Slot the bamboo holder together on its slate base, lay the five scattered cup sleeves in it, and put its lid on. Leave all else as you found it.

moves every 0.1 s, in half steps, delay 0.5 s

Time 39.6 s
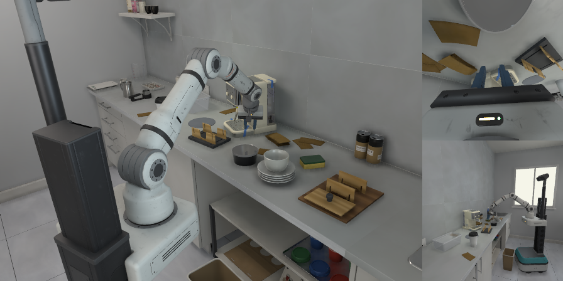C523 R536656632504590543402495519030e489553542

R557502439502542502500
R557502439500540502500
R557504437500540502500
R557504437499542504500
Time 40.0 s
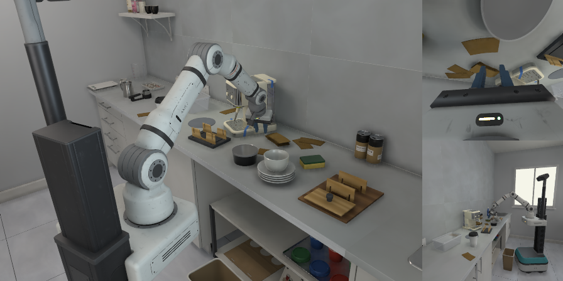C523 R550657618519589541413496549030e491548536

R557504437501542506500
R557504439499540506500
R555504439499540504500
R553504440497542503500
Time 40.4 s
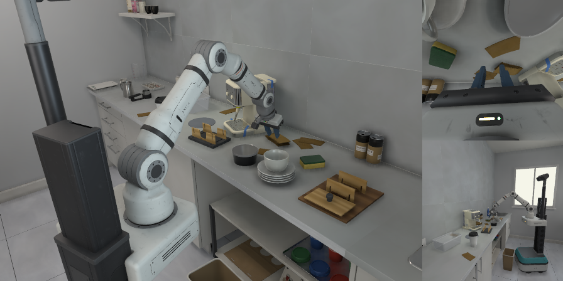C523 R562657606529590534431495572030e494547532

R553506438497542505500
R553506438497542505500
R553506438497540503500
R551506440495540503500
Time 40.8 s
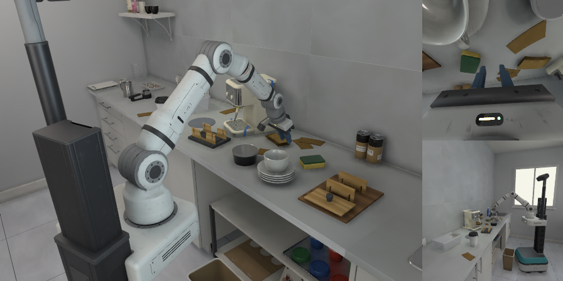C523 R572658595533591526451493587030e498547528

R550506442495540503500
R550506442495542503500
R549506439496542501500
R548506441494540499500
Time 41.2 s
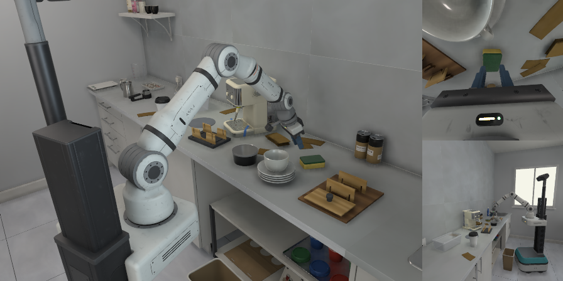C523 R583659582536592514479494598030e503549526

R548506441494540499500
R548504441492540498500
R549504439493540496500
R548506441493540494500
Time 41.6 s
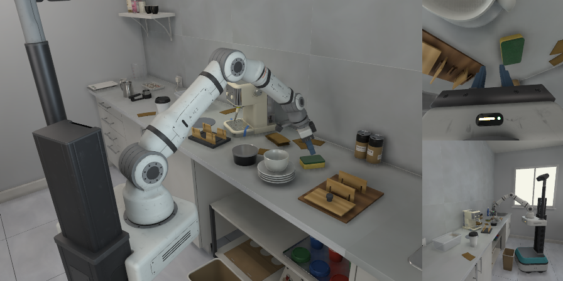C523 R593661570536593500508497600030e508554524

R548506441494540492500
R548506441494540492500
R548504441494540490500
R548504441492538488500
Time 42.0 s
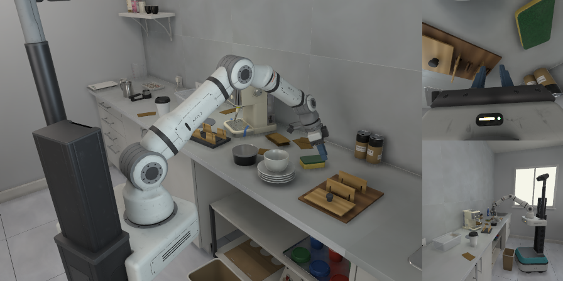C523 R604662557536592483539501592030e514560522

R548504441493538486500
R545504447493536486500
R529502463496522491500
hold
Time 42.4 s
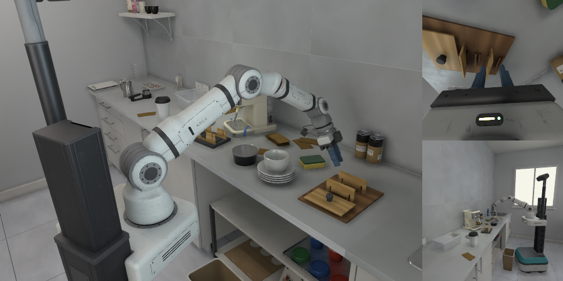C523 R614663545534589469564502577030e520568521

hold
R500498500500500500500
R500500500
R500504500
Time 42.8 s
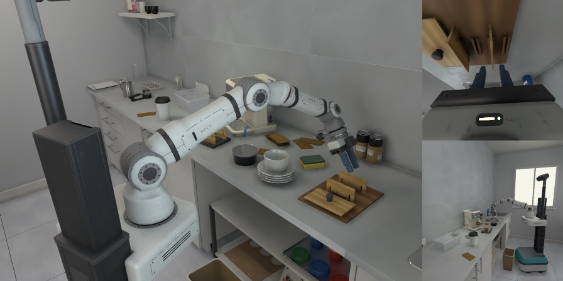C523 R621664536533585459577500563030e525577519

R500524502
R502550502500500502500
R502564502
R502556500
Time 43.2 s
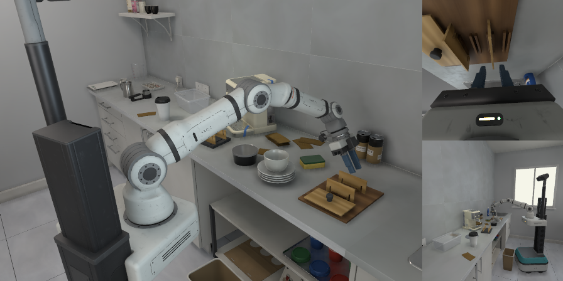C523 R621664536533585459578500563030e525577519

R500534500
hold
hold
R500498500500500500470
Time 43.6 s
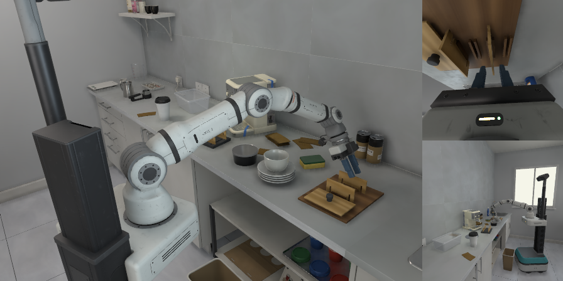C523 R621672536532585459578501563030e527583520

hold
hold
hold
hold
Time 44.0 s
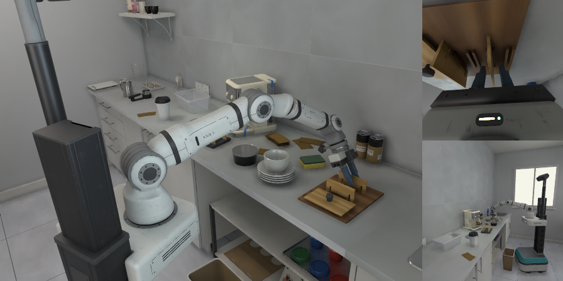C523 R621677536533585459578501563030e528586520

hold
hold
hold
hold
hold
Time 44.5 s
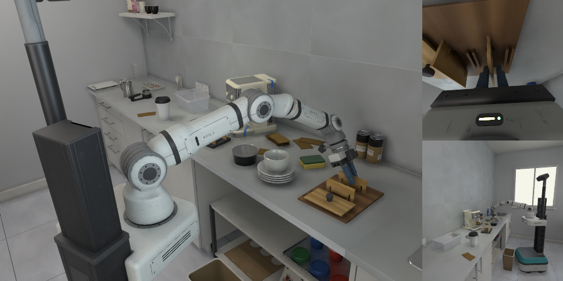C523 R621677536533585459578501563005e528586520

R498468500
R498434500
R496402501
R488398509502496500500
R463420537509486504500
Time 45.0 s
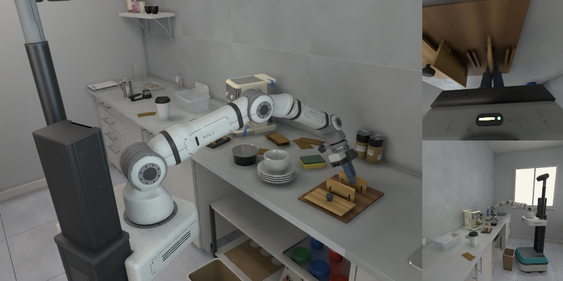C523 R621677536533585459578501563004e528586520

R438450564517476508500
R422474581519470508500
R422482583521466507500
R419484584521466505500
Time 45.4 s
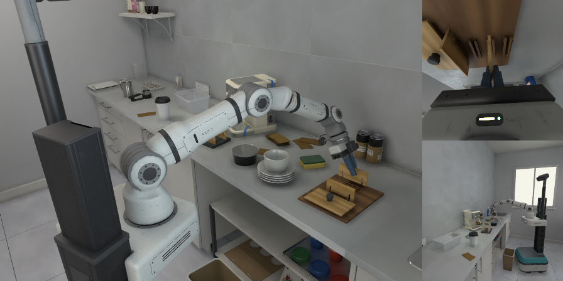C523 R621663536533585459577500563004e524575519

R420482582522466503500
R419484584520466502500
R419484584520466501500
R417484584519466498500
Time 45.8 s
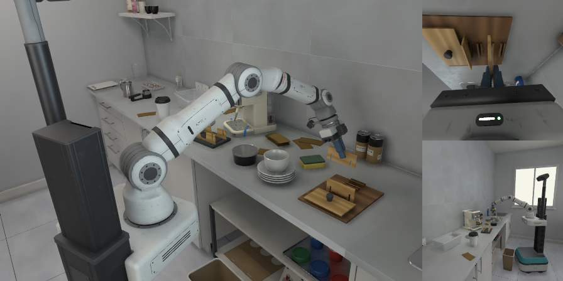C523 R609653549535590474565496576004e514558520

R415486585517464496500
R414490587515466495500
R417492586512466494500
R417494584508468494500
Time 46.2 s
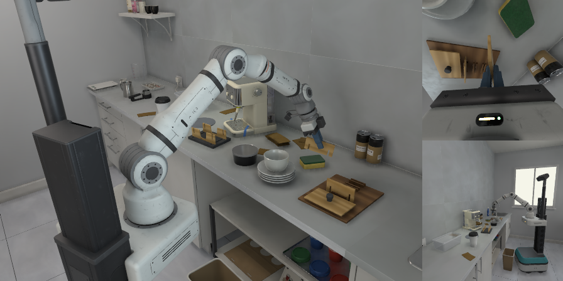C523 R592650566537593497546485588004e504546521

R415498583506468493500
R413502583504468491500
R415504583502470490500
R415506583500470490500
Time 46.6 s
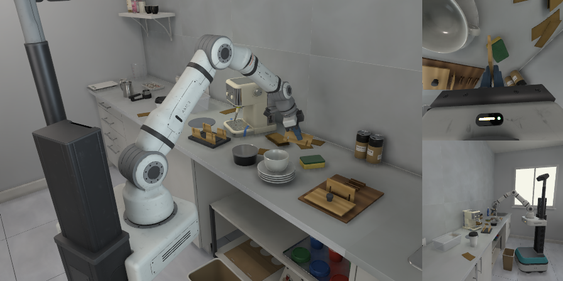C523 R573647586538591518520472594004e494540523

R416508581498470489500
R414510581496472489500
R414512581494472488500
R414512581492472488500
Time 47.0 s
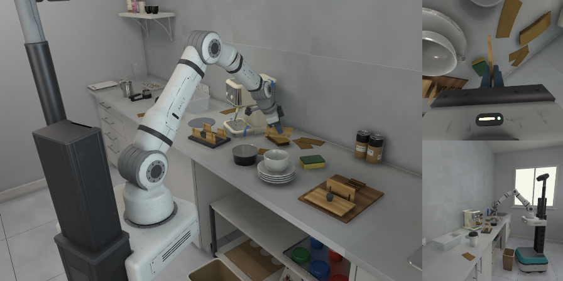C523 R556647603539587529497469595004e486538528

R416514579492472488500
R416514579492474490500
R416516579490474490500
R414518579488474489500
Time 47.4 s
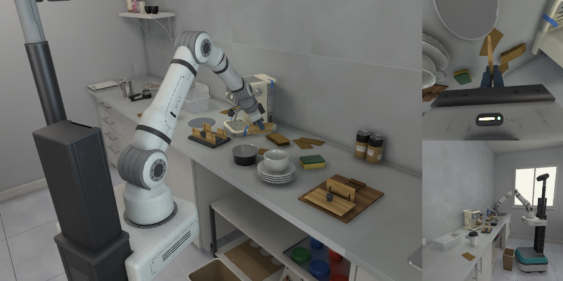C523 R541649618539585535478472593004e478540536

R415520577489474487500
R417520577488474489500
R417520575488474489500
R422520572488476491500
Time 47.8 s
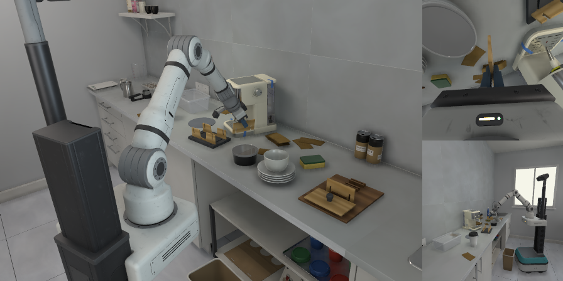C523 R524652634538585537458480589004e471545545

R432518563490478491500
R459510538
R485502513498494498500
hold
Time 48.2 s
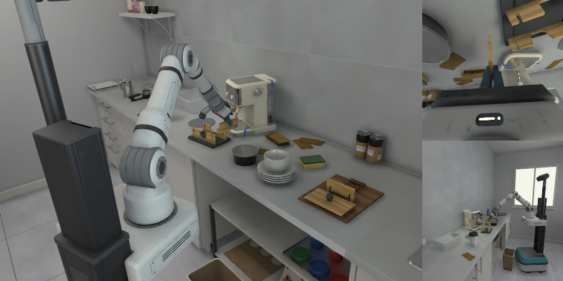C523 R505657652539585536440493579004e462554555

R500500498500500500500
R502502498
R506508499
R513512499498498502500
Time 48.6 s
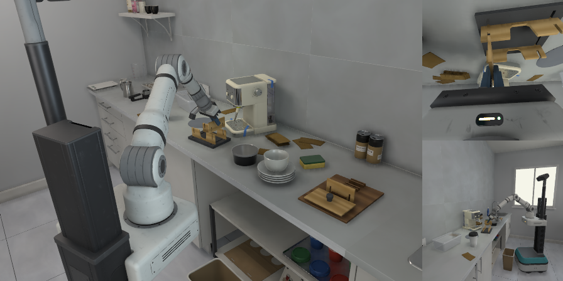C523 R495659661538585536432500573004e458561560

R511512498
R504508499
R500510500
R498516500
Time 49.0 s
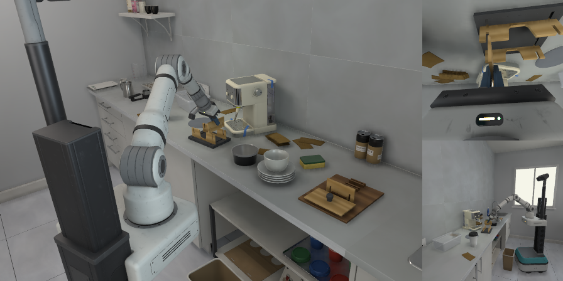C523 R496660661538585536432500573004e458561560

R500512500
hold
hold
hold
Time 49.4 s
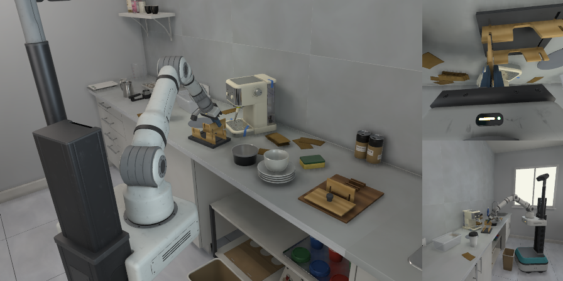C523 R497662660537586535431500572004e459563561

R500518500
R500534500
R500538500
R500524500
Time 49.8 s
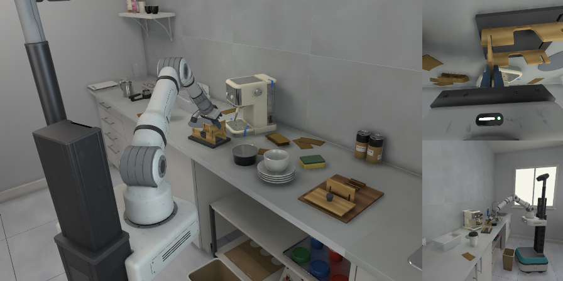C523 R497664660537586535431500572004e459563561

R498512500
R500504500
hold
hold
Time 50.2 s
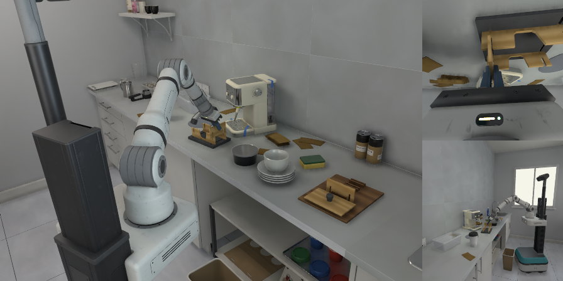C523 R497669661537586535431500572004e459566563

hold
R498512500
R498524500
R500530502
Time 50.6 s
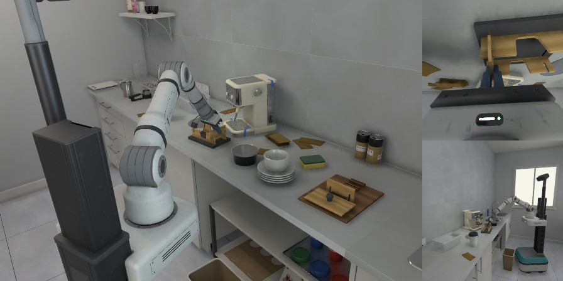C523 R497671660537586535431500572004e460567563

R500524502
R500516498
hold
hold
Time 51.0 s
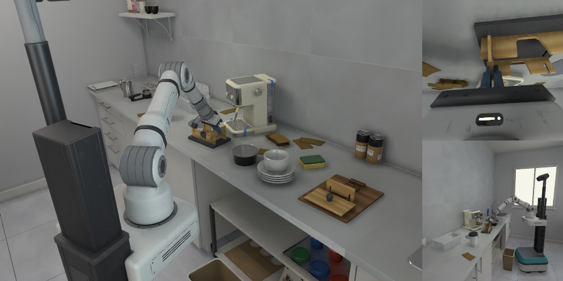C523 R497674660537586535431500572004e460569564

R500502500500500500516
hold
hold
hold
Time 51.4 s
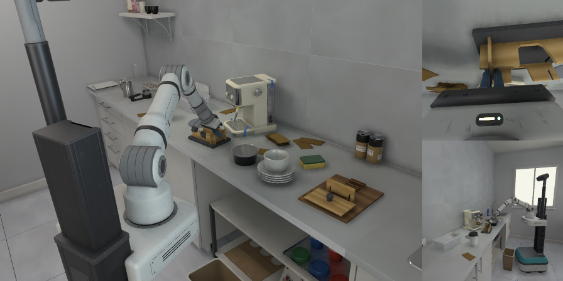C523 R497676661537586536431500572004e460571565

hold
hold
R500460498
R501420496
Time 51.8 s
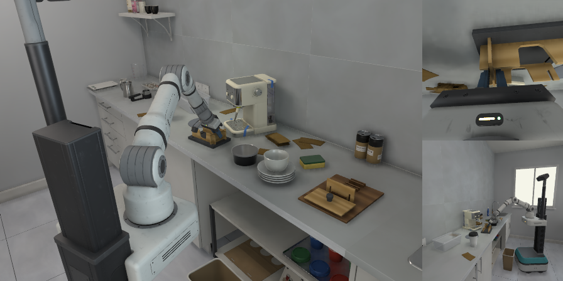C523 R497677661537586536431500572020e460571565

R504390491500502500500
R513396480502506502500
R536420457505512505500
R559446431510520509510
R572466416512524509500
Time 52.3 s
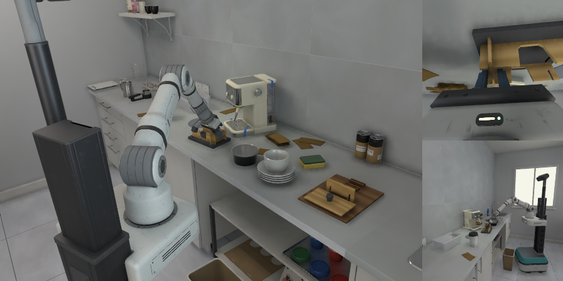C523 R497669661537586536431500572020e459566563

R575474413512526509500
R575478413512526511500
R575478413514526511500
R575478413514526511500
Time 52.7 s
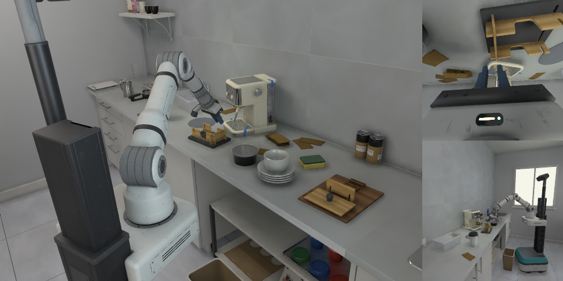C523 R504652653538585536437495578020e462552554

R574480410512524511500
R574482410510526510500
R574486410508526512500
R576490411506528512500
